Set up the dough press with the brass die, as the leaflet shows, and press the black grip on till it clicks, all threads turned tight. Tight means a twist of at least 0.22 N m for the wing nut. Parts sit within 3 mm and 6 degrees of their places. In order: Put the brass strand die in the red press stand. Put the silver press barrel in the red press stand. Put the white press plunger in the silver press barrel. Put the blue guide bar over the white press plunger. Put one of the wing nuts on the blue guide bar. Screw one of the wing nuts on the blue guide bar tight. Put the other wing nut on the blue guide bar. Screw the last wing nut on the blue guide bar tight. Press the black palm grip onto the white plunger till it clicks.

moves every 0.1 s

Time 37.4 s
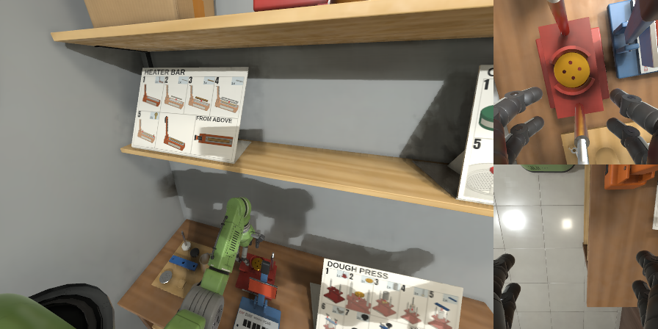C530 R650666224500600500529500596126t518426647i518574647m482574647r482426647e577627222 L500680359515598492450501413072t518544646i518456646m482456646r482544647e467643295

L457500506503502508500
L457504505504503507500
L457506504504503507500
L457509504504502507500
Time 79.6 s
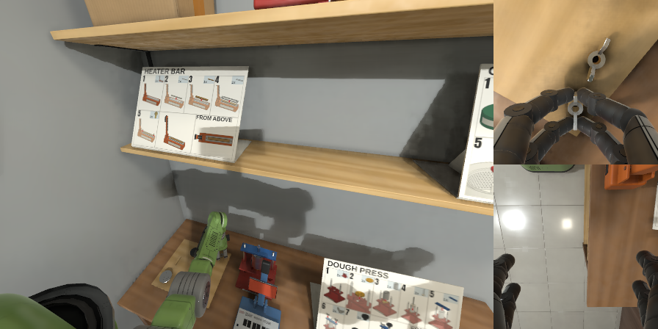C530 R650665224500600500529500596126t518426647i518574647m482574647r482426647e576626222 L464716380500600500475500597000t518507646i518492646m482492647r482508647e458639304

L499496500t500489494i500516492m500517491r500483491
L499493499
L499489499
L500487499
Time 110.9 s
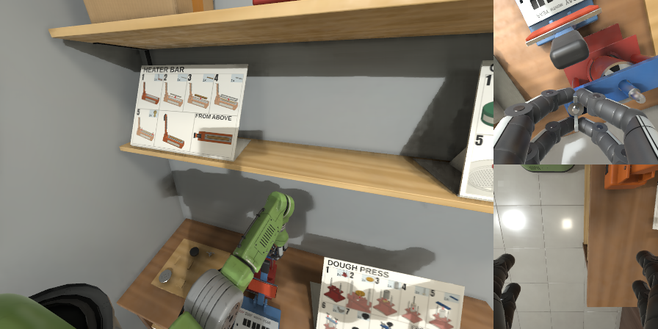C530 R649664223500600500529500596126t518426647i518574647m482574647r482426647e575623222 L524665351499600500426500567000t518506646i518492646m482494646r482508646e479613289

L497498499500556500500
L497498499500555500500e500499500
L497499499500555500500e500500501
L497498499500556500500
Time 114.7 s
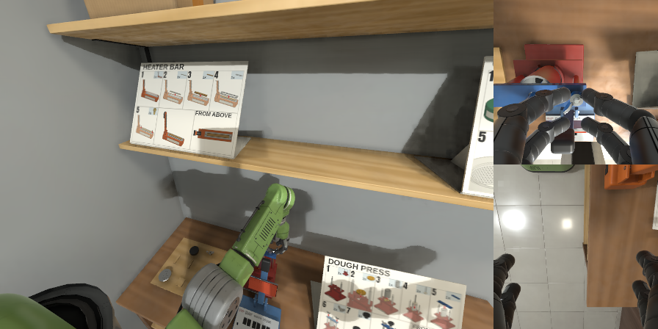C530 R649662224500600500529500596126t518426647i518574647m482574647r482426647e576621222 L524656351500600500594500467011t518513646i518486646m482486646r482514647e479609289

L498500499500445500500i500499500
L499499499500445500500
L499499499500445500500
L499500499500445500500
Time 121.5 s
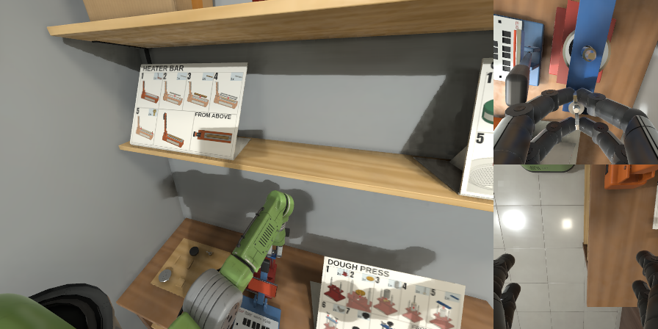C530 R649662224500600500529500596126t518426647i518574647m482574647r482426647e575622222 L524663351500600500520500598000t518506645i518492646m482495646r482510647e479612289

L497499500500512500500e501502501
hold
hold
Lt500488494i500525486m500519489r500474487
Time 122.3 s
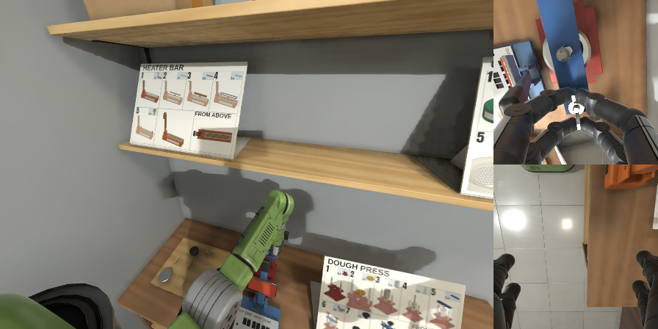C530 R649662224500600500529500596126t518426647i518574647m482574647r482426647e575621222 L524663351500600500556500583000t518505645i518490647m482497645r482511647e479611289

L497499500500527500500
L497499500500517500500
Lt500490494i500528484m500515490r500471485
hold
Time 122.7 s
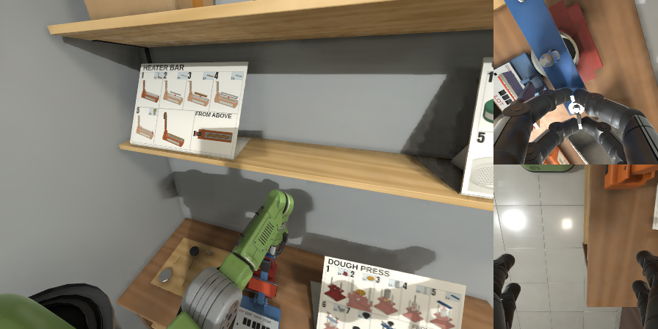C530 R649662224500600500529500596126t518426647i518574647m482574647r482426647e575621222 L524663350501600499571500571000t519504645i518489647m482498644r482513648e479610289

Lm500514492r500470485
L497500501501503501500
L497500501501509501500
L497500501501513500500
L497500501500510500500t500492495r500470484
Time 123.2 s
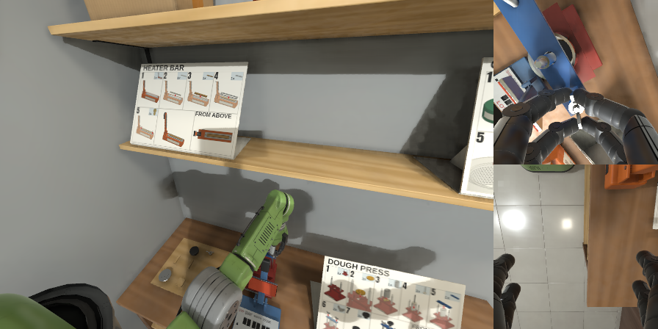C530 R649662224500600500529500596126t518426647i518574647m482574647r482426647e575621222 L524663351501600500577499564000t519503644i518489647m482498644r482513648e479610289

Lt500492496m500513492
Lm500513493r500469484
hold
Lt500494497i500523489m500510495r500476489
L497500500501497500500t500498499i500508497m500503498r500491497
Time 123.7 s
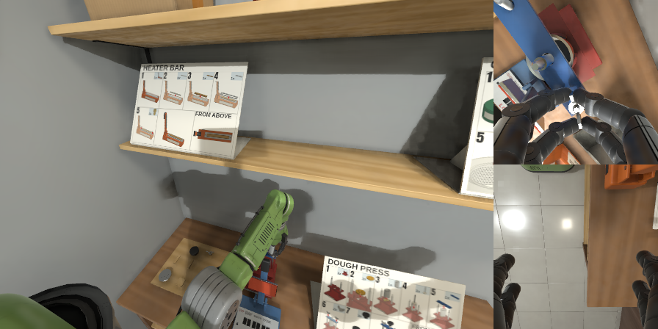C530 R649662224500600500529500596126t518426647i518574647m482574647r482426647e575621222 L524663351501600500578500563000t519504644i518488647m482498645r482513648e479610289

L497499500501491501500t500501500i500499500m500499500r500501500
L497499501500487501500t500501500
L498498500500487500500t500501499i500498500m500499499r500502500
L497490500t500501499i500497500m500499499r500503500
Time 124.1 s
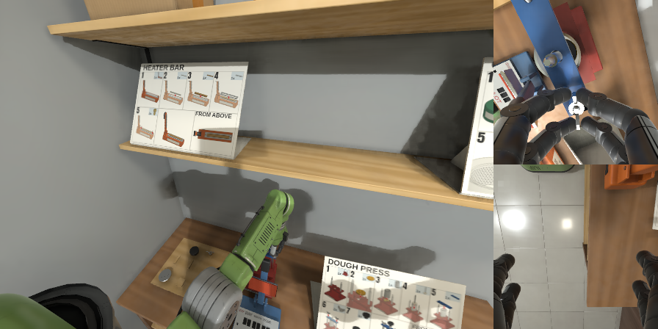C530 R649662224500600500529500596126t518426647i518574647m482574647r482426647e575621222 L524662351500600500566500575004t519508645i518487647m482494645r482515648e479611289

L496481500500499500500t500505500i500494500m500494500r500505500
L492475501500502500500t500513501i500490500m500484501r500509499
L486474502t500517502i500488500m500480502r500511499
L479480504500500500500i500492499m500485501r500508499
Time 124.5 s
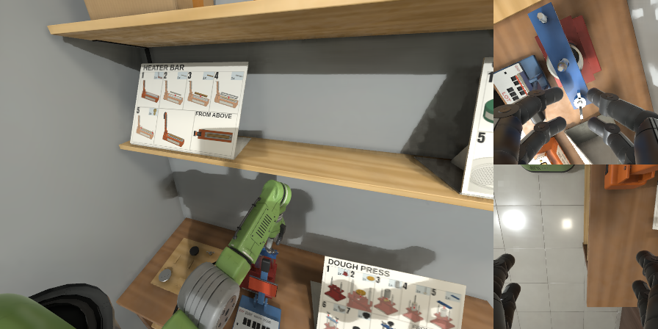C530 R649662224500600500529500596126t518426647i518574647m482574647r482426647e575621222 L520652352501600501567499574029t519522646i518477647m482479646r482524647e478606289

L472487506500497500500
L464495510499493501500t500503500
L458500513499491501500
L454507516500490500500
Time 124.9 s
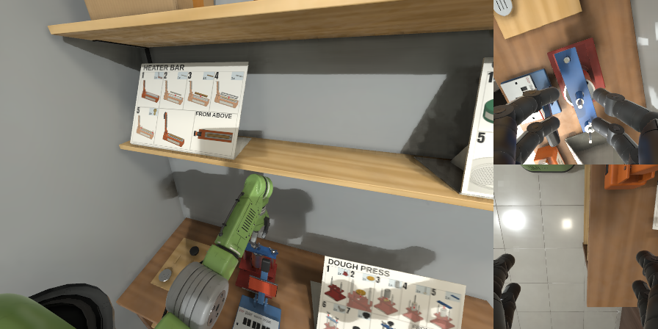C530 R649662224500600500529500596126t518426647i518574647m482574647r482426647e576621222 L507650356500600500561500580035t519526647i518474646m482474646r482527647e472606289

L453513519500489500500r500499500
L456519519500488500500
L458524518500488501500
L461530516500489501500
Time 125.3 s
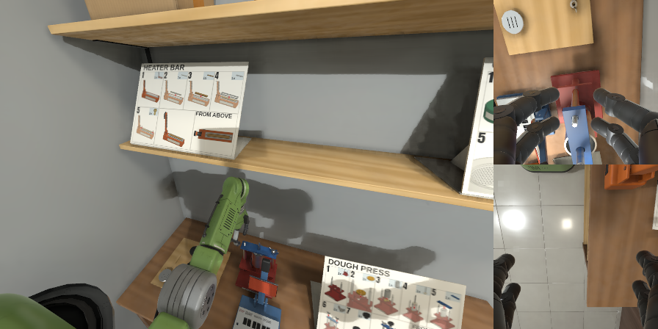C530 R650662224500600500529500596126t518426647i518574647m482574647r482426647e576621222 L486660365500600499544501590036t519526646i518474646m482474646r482526647e466611292

L463533515501489500500
L465536514501488500500
L466537514501488501500
L466537514501489501500
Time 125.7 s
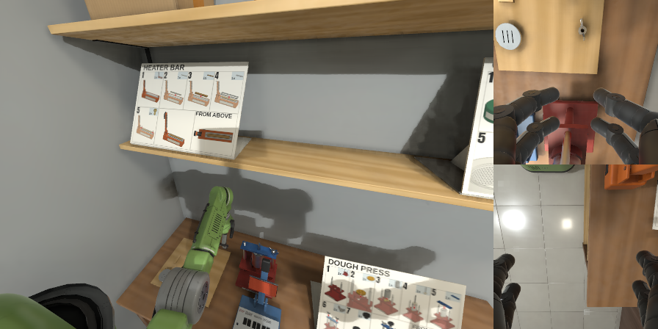C530 R650662224500600500529500596126t518426647i518574647m482574647r482426647e576621222 L471676372500600499528501596036t519526646i518474646m482474646r482526647e461619296

L465536514501489500500
L466536513501489500500
L467535513501489500500
L471532512501491500500
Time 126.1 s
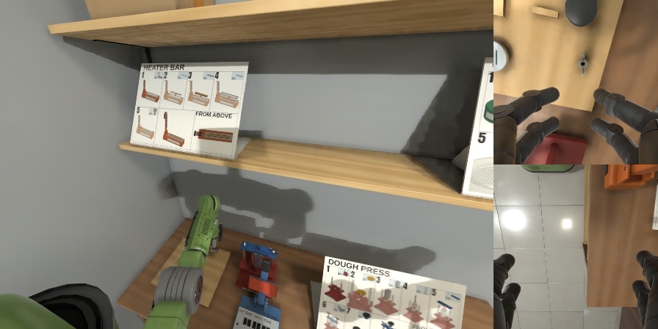C530 R650662224500600500529500596126t518426647i518574647m482574647r482426647e576621222 L458689377500600499513501599036t519526646i518474646m482474646r482526647e455625301

L475527510501494500500
L481521507
L486515505502501501500
L493507503
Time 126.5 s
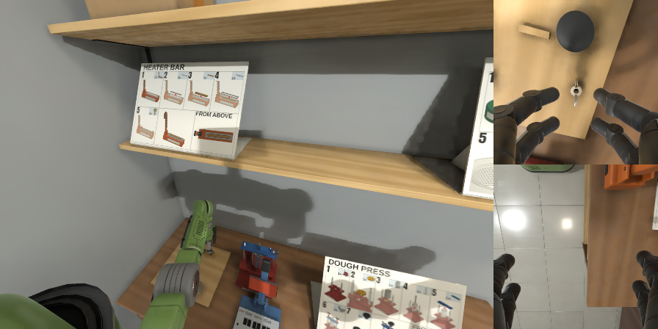C530 R650662223500600500529500596126t518426647i518574647m482574647r482426647e576621222 L449700381500600499509501600036t519526646i518474646m482474646r482526647e452628304

hold
hold
L499499499500500500500
hold
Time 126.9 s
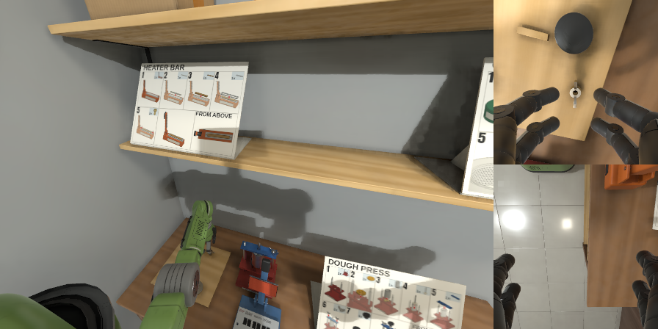C530 R650662224500600500529500596126t518426647i518574647m482574647r482426647e576621222 L449700381500600500510500600036t519526646i518474646m482474646r482526647e452628305

L500501499t500497500i500502500m500502500r500497500e500494502
L500510499t500495500i500505500m500505500r500495500
L500519499500501500500r500495500
L500523498t500495500i500504500m500504500r500495500
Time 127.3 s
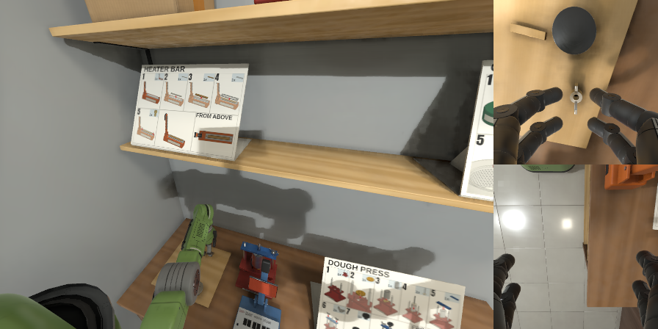C530 R650663224500600500529500596126t518426647i518574647m482574647r482426647e576622222 L449707381500600499510501599027t519522646i518478646m482478646r482521647e452629306

L500521499t500495500i500505500m500504500r500495500
L499517499t500495500m500504500r500495500
L499512499t500495500i500504500m500504500r500495500
L499506499t500495500i500505500m500504500r500495500
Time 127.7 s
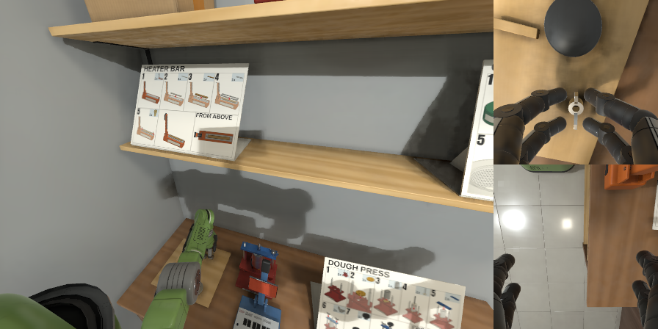C530 R650663223500600500529500596126t518426647i518574647m482574647r482426647e576622222 L449713381500600499510501599016t519515646i518483646m482483646r482516647e452631307

Lt500495500m500504500r500495500
Lt500495500i500505500m500504500r500494500
L500499499t500495500i500505500m500504500r500494500
Lt500495500i500505500m500504500r500494500
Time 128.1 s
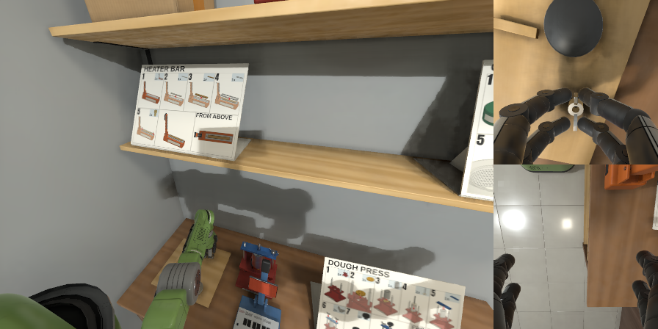C530 R650663223500600500529500596126t518426647i518574647m482574647r482426647e576622222 L449714381500600500510501599006t519510646i518488646m482487646r482510647e452631307

Lt500495500i500505500m500505500r500494500
Lt500496500i500505500m500505500
Lt500499500i500501500m500501500r500498499
Lt500495497i500508496m500506497r500492496
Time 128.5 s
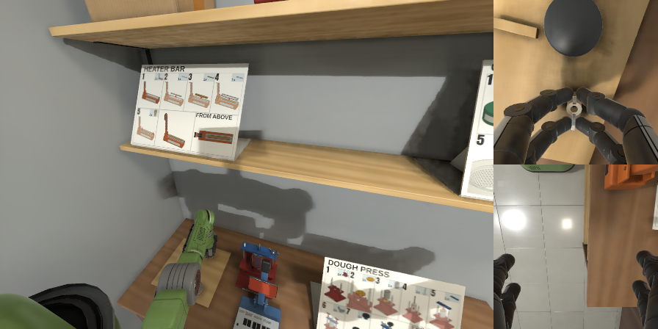C530 R650663224500600500529500596126t518426647i518574647m482574647r482426647e576622222 L449714381500600500510500599001t519507647i518490648m482489647r482507647e452631307

Lt500491495i500514493m500512494r500486493
L500500499t500488494i500518491m500517492r500483491
L501501500i500517492m500516493
hold
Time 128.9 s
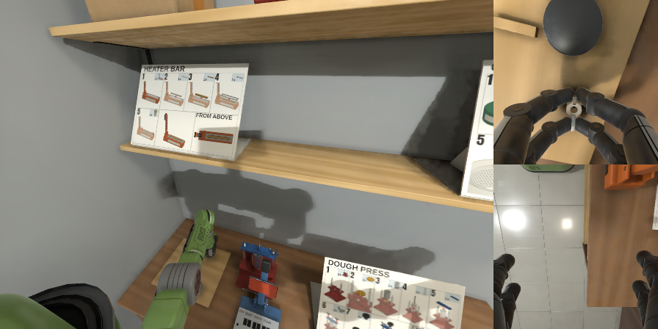C530 R650663224500600500529500596126t518426647i518574647m482574647r482426647e576622222 L450714381500600500510500599000t519506646i518491646m482490646r482505646e452631307

hold
L499498499e500494500
L499494499
L499490499
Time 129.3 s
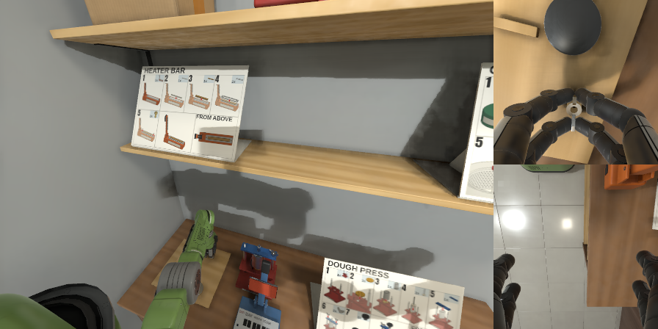C530 R650664223500600500529500596126t518426647i518574647m482574647r482426647e576623222 L450714381500600499510501599000t519506646i518491646m482490646r482505646e452631307

L500487499
L500484500
L499486499
L499492499
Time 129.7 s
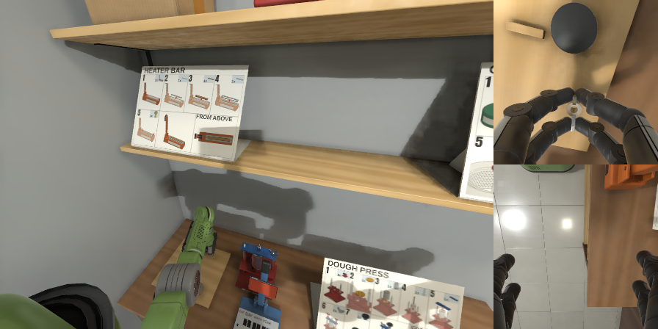C530 R650664224500600500529500596126t518426647i518574647m482574647r482426647e576623222 L450708381500600500510500599000t519506646i518491646m482490646r482505646e452630306

hold
hold
L502488498500488499500
L505476497500475500500
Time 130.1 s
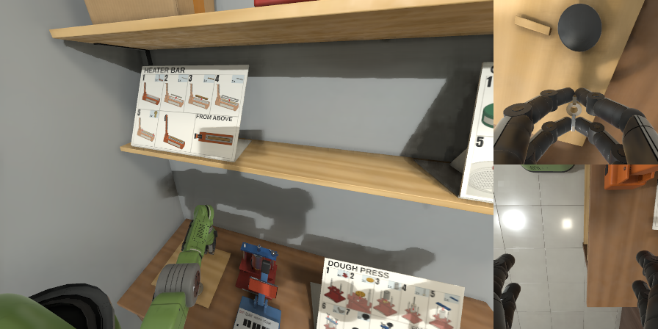C530 R650664223500600500529500596126t518426647i518574647m482574647r482426647e576623222 L450704381500600500498500600000t519506646i518491646m482490646r482505646e452629305

L512470494500466500500
L518469491500461500500
L522470489500458500500
L525471489500457500500
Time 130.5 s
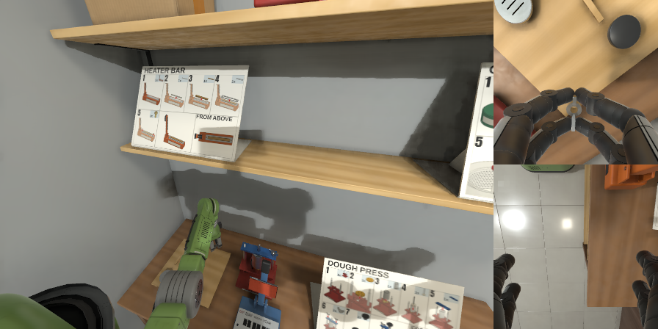C530 R650664224500600500529500596126t518426647i518574647m482574647r482426647e576623222 L458692377500600501443499582000t519506646i518491646m482490646r482505646e455629300

L526471488499457500500
L526471488499457499500
L526472489499457499500
L525472488499457500500
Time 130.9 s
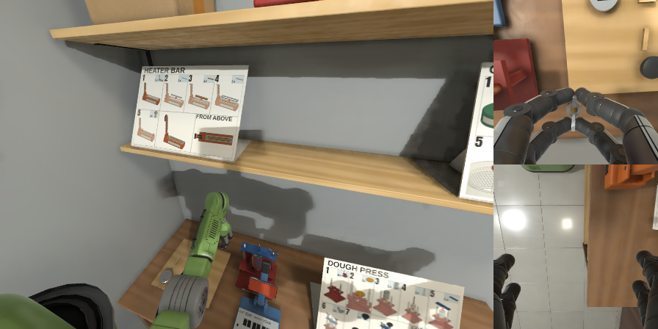C530 R650664224500600500529500596126t518426647i518574647m482574647r482426647e576623222 L470679372500600501405500531000t519506646i518491646m482490646r482505646e459629297

L525471488499457500500
L526471488499457499500
L526471489499457499500
L525471489499458500500e510489500
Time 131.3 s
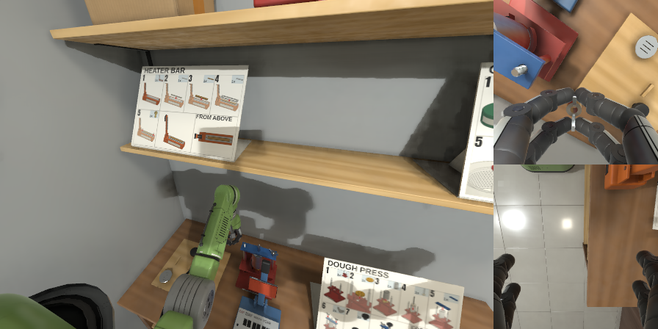C530 R650664224500600500529500596126t518426647i518574647m482574647r482426647e576623222 L481667368500600500405500468000t519506646i518491646m482490646r482505646e463627295

L524472489500459500500
L522474490500462500500
L518480491499469499500
L513484493499477499500r500485493
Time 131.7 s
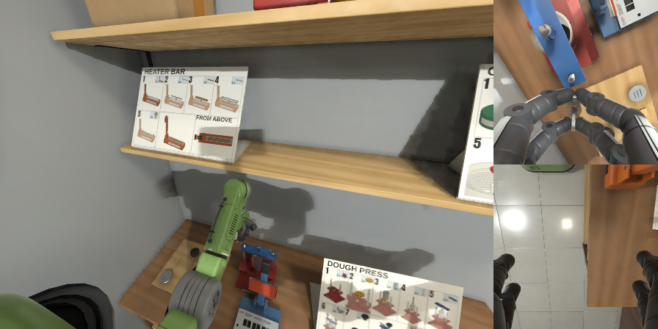C530 R650665224500600500529500596126t518426647i518574647m482574647r482426647e575623222 L490658364500600500433500425000t519506646i518491646m482490646r482505646e467623295

L506491496500488500500
L501497498500496500500
hold
hold
